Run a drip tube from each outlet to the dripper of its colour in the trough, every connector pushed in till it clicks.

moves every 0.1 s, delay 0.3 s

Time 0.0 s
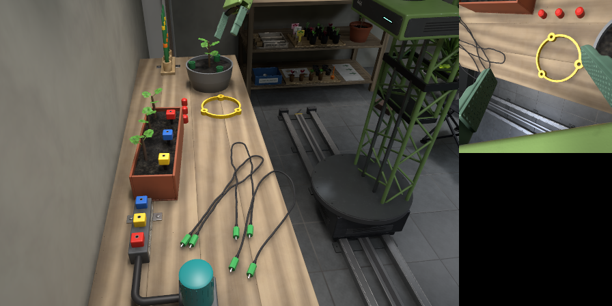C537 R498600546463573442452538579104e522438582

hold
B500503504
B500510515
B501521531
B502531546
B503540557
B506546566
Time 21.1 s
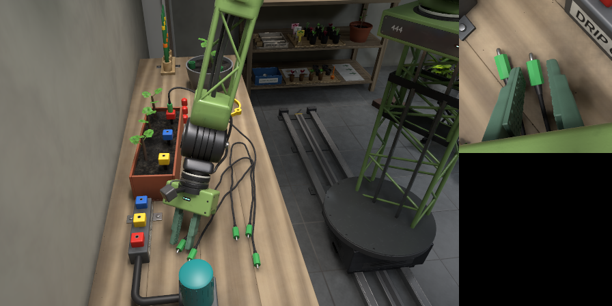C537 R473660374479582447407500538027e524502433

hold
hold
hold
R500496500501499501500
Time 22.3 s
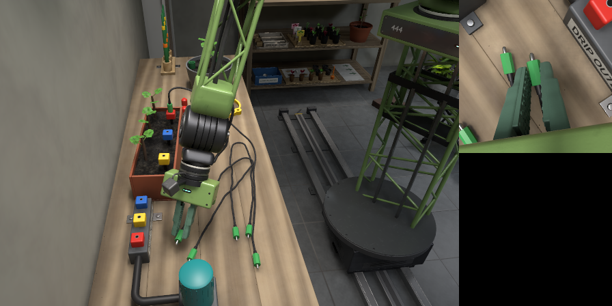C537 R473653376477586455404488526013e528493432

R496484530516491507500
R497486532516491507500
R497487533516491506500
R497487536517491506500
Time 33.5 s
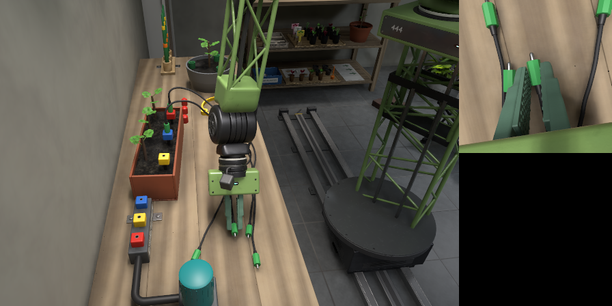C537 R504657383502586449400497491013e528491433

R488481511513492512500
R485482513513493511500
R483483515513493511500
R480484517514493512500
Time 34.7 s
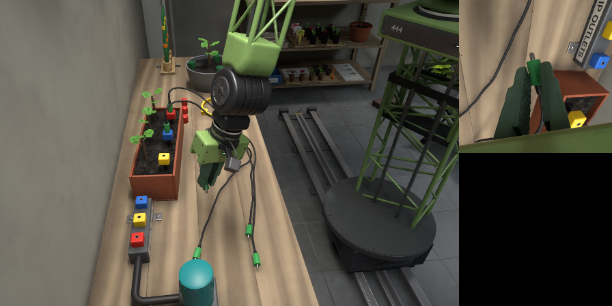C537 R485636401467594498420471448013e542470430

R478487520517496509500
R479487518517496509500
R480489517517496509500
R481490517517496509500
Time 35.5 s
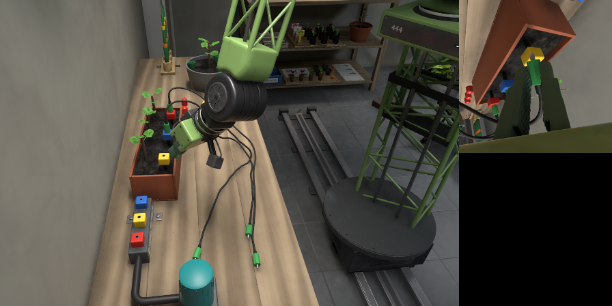C537 R467625417442574533436483425013e542473428

R492501507512498504500
R495502504508499503500
R497503503504500502500
R498503502
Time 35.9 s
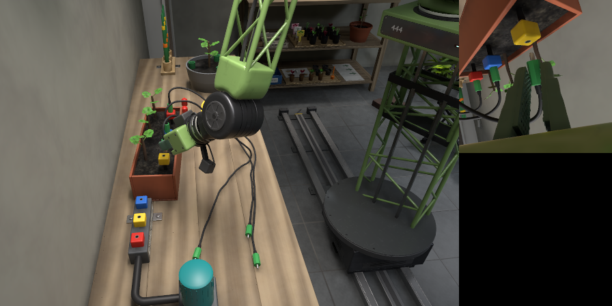C537 R460623423434559546441496420013e540481425

hold
hold
R500500500
hold
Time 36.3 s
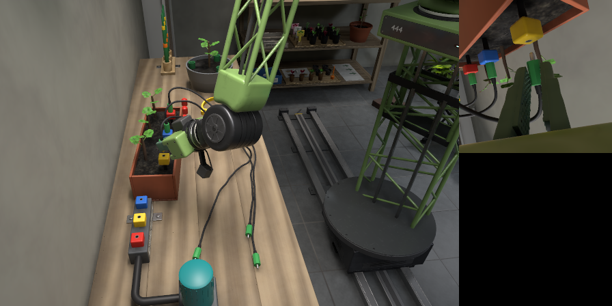C537 R459624424432554550441500419013e539485423

R500502500
R500505500501499499500
R500508500
R500508500
R500508500
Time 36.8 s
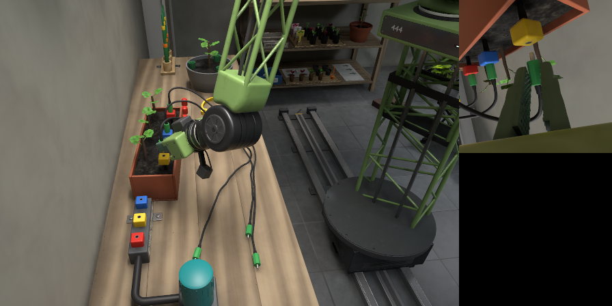C537 R459625424432554549441500419013e539485423

R500508500
R500509500
R500510500
R500511500
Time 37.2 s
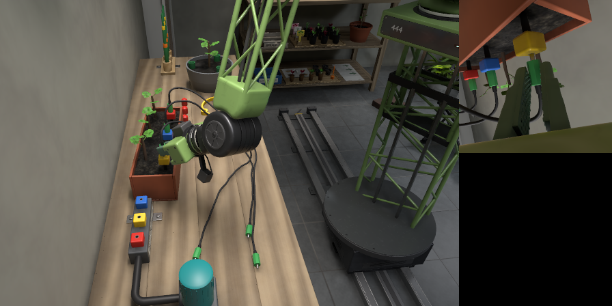C537 R459628424432554549442501419013e538488423

R500513500
R500512500
R500513500
R500514500
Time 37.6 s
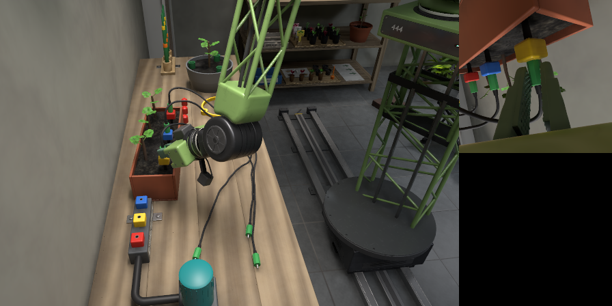C537 R459629424431552550442501419014e538490422

R500515500
R500512500
R500504500
R500501500
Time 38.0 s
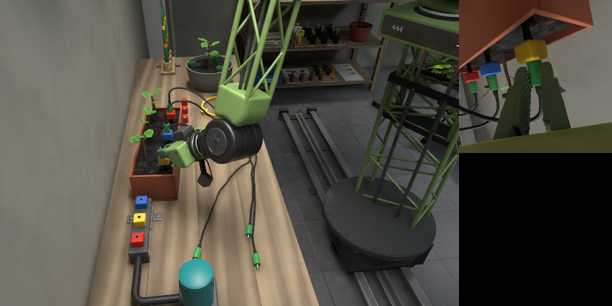C537 R459629425430551550442501419013e537491421

R500500500
hold
hold
R500500499500500500513
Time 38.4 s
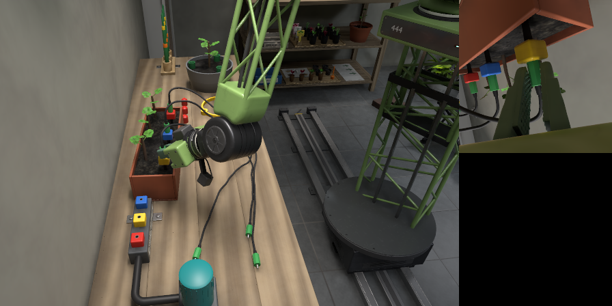C537 R459630425431553550442501419013e538490422

hold
hold
hold
R504497498
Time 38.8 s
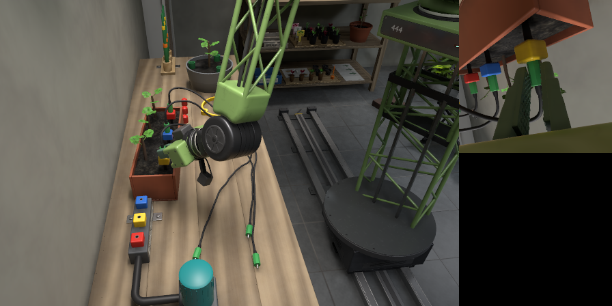C537 R459630424432553550442501419018e537490422

R511492492499499499500
R516490487495499498500
R516492486488502497500
R514497486484504495500
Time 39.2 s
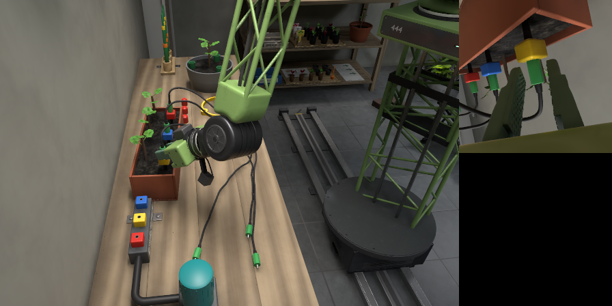C537 R460629424432554549442501419027e538489422

R513500485483505494500
R512503483482506494500
R512506483482506495500
R511508483482506494500
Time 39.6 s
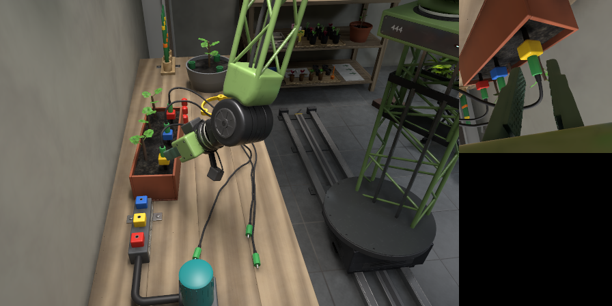C537 R466626418436565541439490421027e542481422

R511509481483506494500
R510509481483507494500
R510511481483507493500
R508512481483507493500
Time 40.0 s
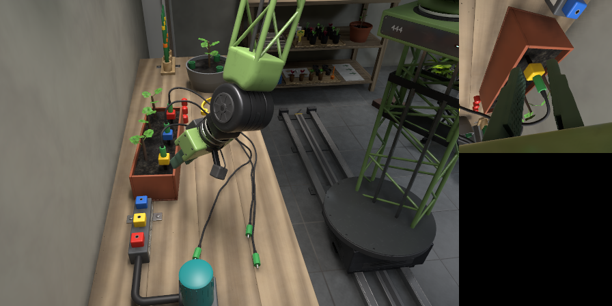C537 R471629410444578528431475432027e544475424

R508513481483507493500
R509514480484508492500
R509513481484508492500
R508512481484508492500
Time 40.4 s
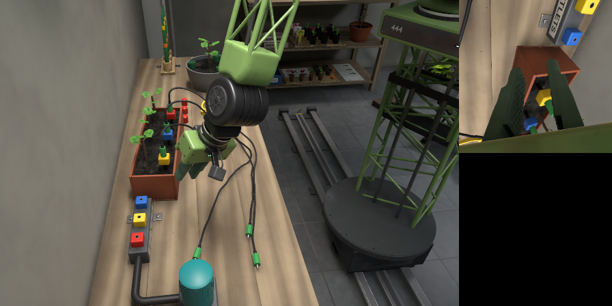C537 R475633402454588512422466447027e543473426

R508512482484508492500
R507512482484508492500
R507512482484508492500
R507511482485509491500
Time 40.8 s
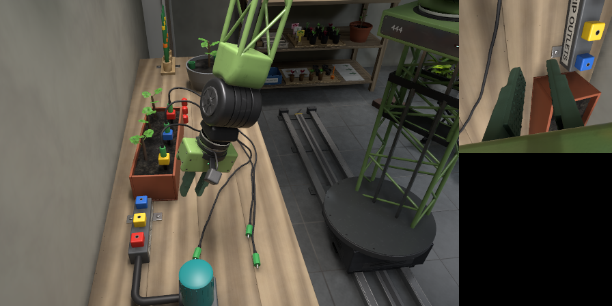C537 R478639393465593496413465465027e541475427

R507511483485509491500
R506511484485509491500
R505510485485509491500
R504510486486509491500
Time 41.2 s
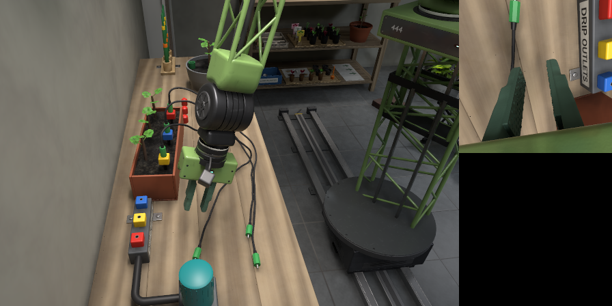C537 R481643385474594479406470485027e538479429

R504510487486509490500
R503509489486509490500
R501507491487508491500
R501506493488507492500
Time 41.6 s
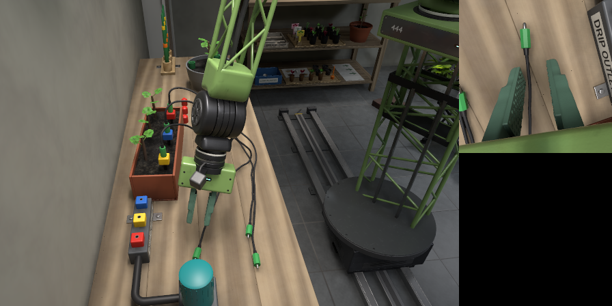C537 R483648379482591462402482503027e534484431

R501505494491506494500
R500504496494504496500
R500503496496502498500
R499503498
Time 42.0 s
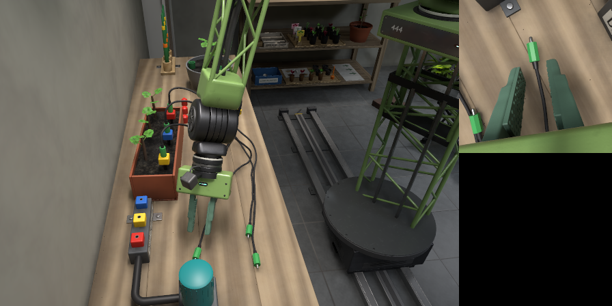C537 R484651375488584448402496517027e529490433

R500502499
hold
hold
hold
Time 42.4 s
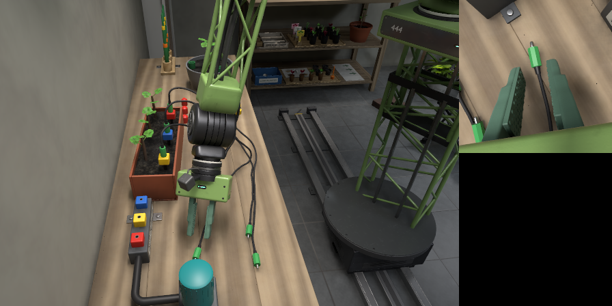C537 R484652374488582444402499520027e527493434

R499508495500500499500
R498515489
R498518488
R498514490
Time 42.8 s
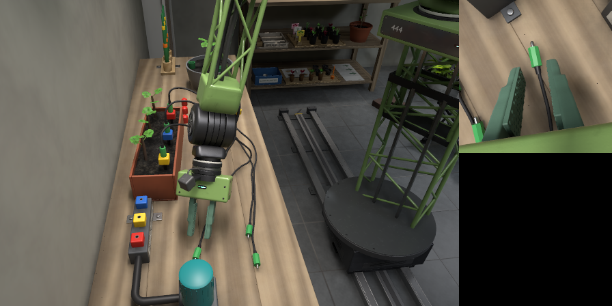C537 R484652374488582444402499520027e527493434

R499510493
R499507495
hold
R500500500
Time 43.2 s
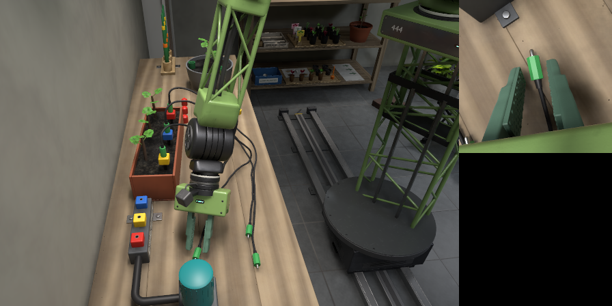C537 R483659370489582444402500520027e527500431

hold
hold
R500500500500500500474
hold
hold
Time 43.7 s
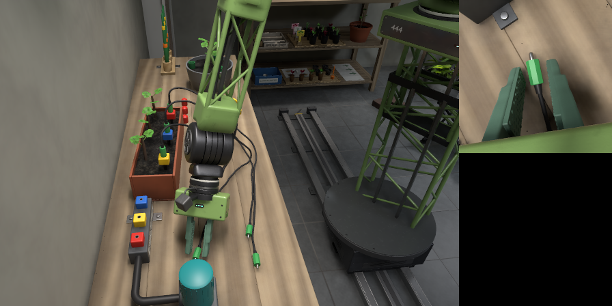C537 R483661369489582444402500520027e527502430

hold
hold
hold
R500499500
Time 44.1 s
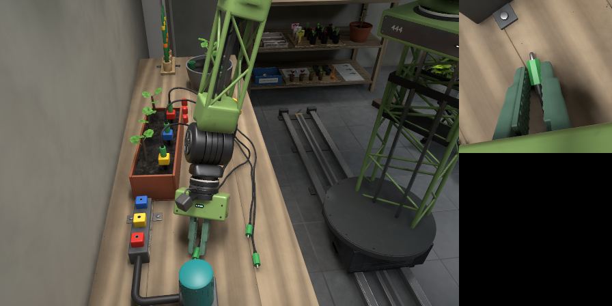C537 R483661369489582444402500520014e527502430

R500494500502499502500
R500488500504497504500
R500486501507493507500
R498487502509491509500
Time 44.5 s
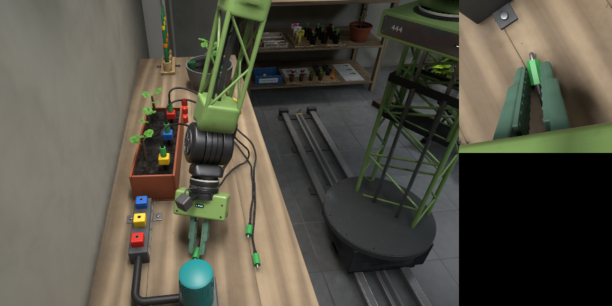C537 R483660369489582444402500520013e527502430

R497488503511490510500
R496486503512490511500
R494486505513490511500
R492487508513490511500
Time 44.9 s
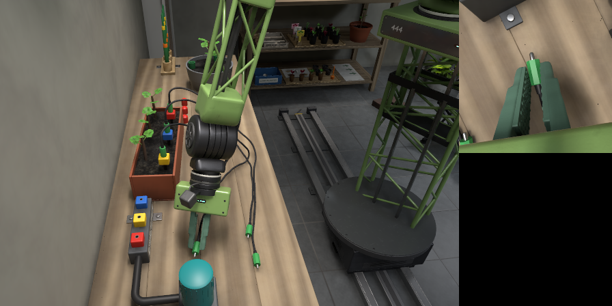C537 R483655369486586451401490511013e530496428

R489487510513490511500
R488488511513490511500
R487490511513490511500
R485490513514491511500
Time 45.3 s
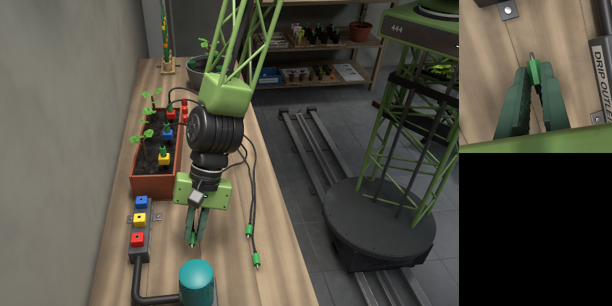C537 R480650371478591464404474492013e535489426

R484491514514491510500
R483492514514491510500
R483493515515492510500
R483493515515492510500
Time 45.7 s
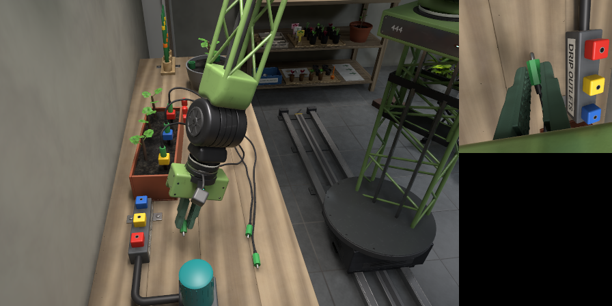C537 R475645377468592478411463472013e538485425

R483493515515492509500
R483494515516492509500
R483494514516492508500
R483494514516492508500
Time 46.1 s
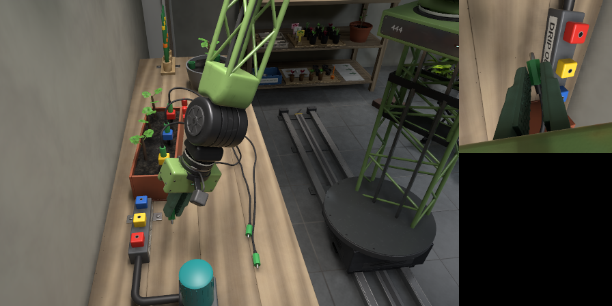C537 R468642383457590493422459453013e539484424

R484494514516492508500
R485495513517493508500
R485496512517493508500
R485497512517493508500
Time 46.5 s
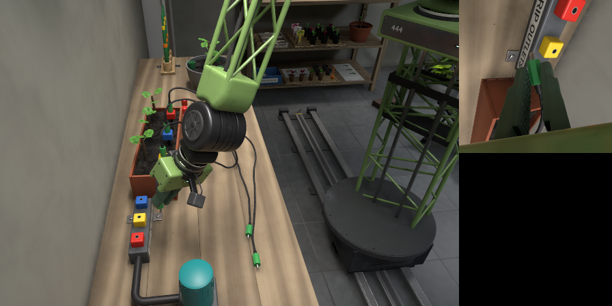C537 R460639389447585508433464435013e539486422

R486497512517493507500
R488498510517494507500
R489500509517494507500
R490501507516495506500
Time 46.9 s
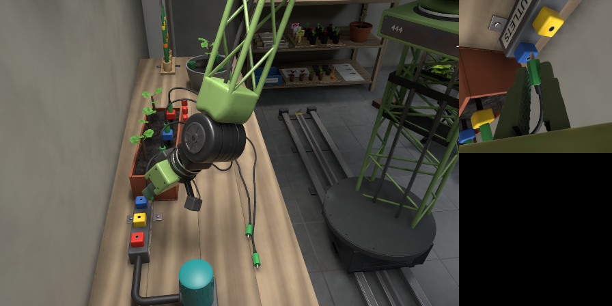C537 R454637395437575521445476420013e539491420

R492501506513496505500
R495501504510497503500
R497503502506498502500
R497503501503499501500
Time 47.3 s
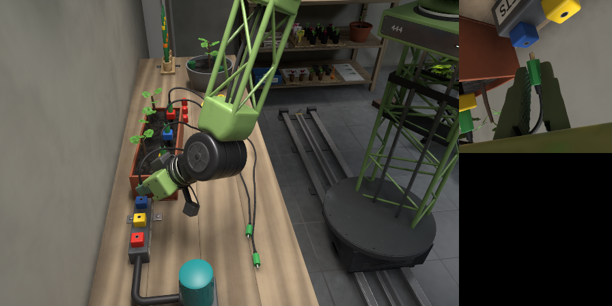C537 R449637399428562532454492412013e538498417

R498502501
hold
hold
hold
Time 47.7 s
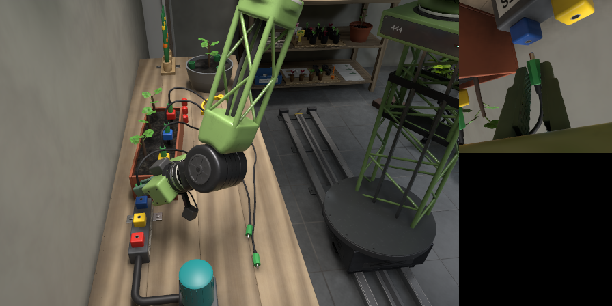C537 R447638400426556536457500410013e538502416

R500504501
R500507501
R500509501
R501508500
R501508500
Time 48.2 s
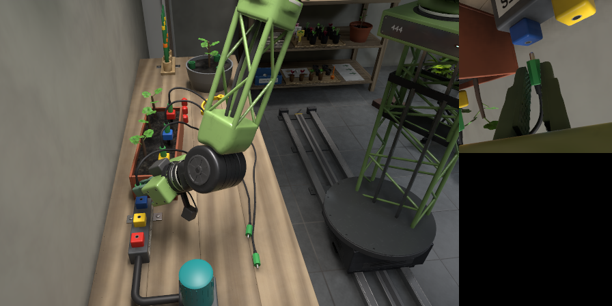C537 R447638400426556536457500410013e538503416

R500508500
R500510500
R500511500
R500513500
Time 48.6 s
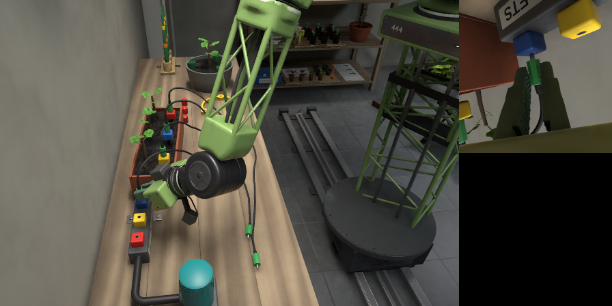C537 R447641400425556536457500410013e537505415

R500514500
R500515500
R500513500
R500515501
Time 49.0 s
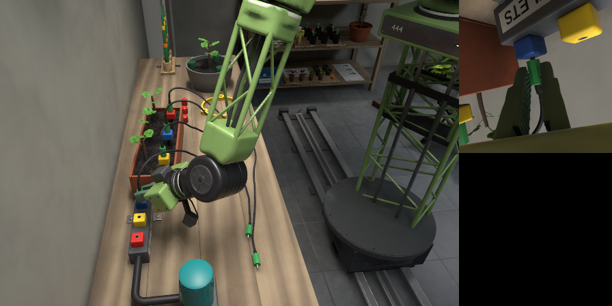C537 R447642400424555536456499410013e537507414

hold
R500508501
R500502500
R501500500
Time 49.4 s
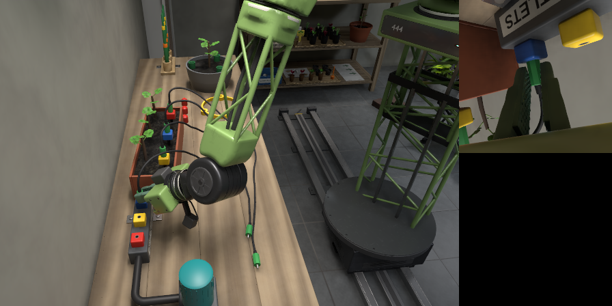C537 R447643400424554536456499410013e537508414

hold
hold
R501500500500500499513
hold
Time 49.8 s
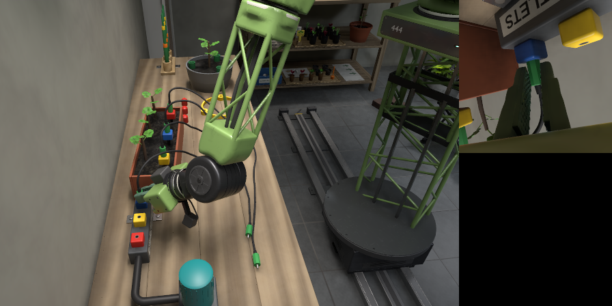C537 R447643400425556536457500410013e537507415

hold
R500499500
hold
hold
